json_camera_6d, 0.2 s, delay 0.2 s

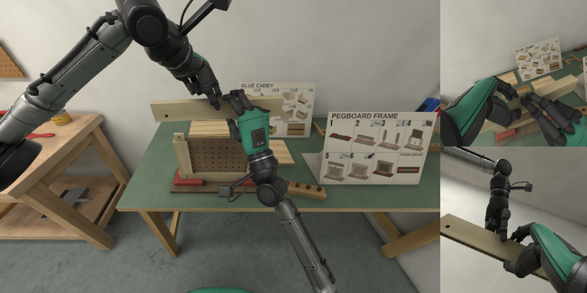R 24 -97 397, -39 -61 69, -1 -75 -66, 44, tips 15 17 124, 25 75 125, 6 76 125, -10 43 55, -22 42 51. L -9 -114 390, 41 67 61, 3 66 -75, 18, tips 15 -29 124, 24 -62 126, 6 -62 125, -10 -40 59, -21 -40 54. Base. Head 0 39. Camera 557, 0 -75 -66
{"right": {"position": [0.024, -0.097, 0.397], "rotation": [-0.921, 0.263, -0.288, -0.007, -0.749, -0.663], "gripper": 0.044, "thumb": [0.015, 0.017, 0.124], "index": [0.025, 0.075, 0.125], "middle": [0.006, 0.076, 0.125], "ring": [-0.010, 0.043, 0.055], "little": [-0.022, 0.042, 0.051]}, "left": {"position": [-0.009, -0.114, 0.390], "rotation": [0.911, -0.324, -0.255, 0.028, 0.665, -0.746], "gripper": 0.018, "thumb": [0.015, -0.029, 0.124], "index": [0.024, -0.062, 0.126], "middle": [0.006, -0.062, 0.125], "ring": [-0.010, -0.040, 0.059], "little": [-0.021, -0.040, 0.054]}, "base": [0.000, 0.000, 0.000], "head": [0.002, 0.680]}

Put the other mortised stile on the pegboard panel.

{"right": {"position": [0.024, -0.098, 0.397], "rotation": [-0.921, 0.262, -0.288, -0.006, -0.749, -0.662], "gripper": 0.049, "thumb": [0.015, 0.014, 0.124], "index": [0.025, 0.079, 0.125], "middle": [0.007, 0.079, 0.125], "ring": [-0.011, 0.042, 0.056], "little": [-0.022, 0.042, 0.051]}, "left": {"position": [-0.009, -0.114, 0.390], "rotation": [0.911, -0.324, -0.255, 0.027, 0.665, -0.746], "gripper": 0.003, "thumb": [0.016, -0.038, 0.122], "index": [0.023, -0.056, 0.124], "middle": [0.006, -0.056, 0.123], "ring": [-0.010, -0.042, 0.056], "little": [-0.021, -0.041, 0.051]}, "base": [0.000, 0.000, 0.000], "head": [0.003, 0.680]}
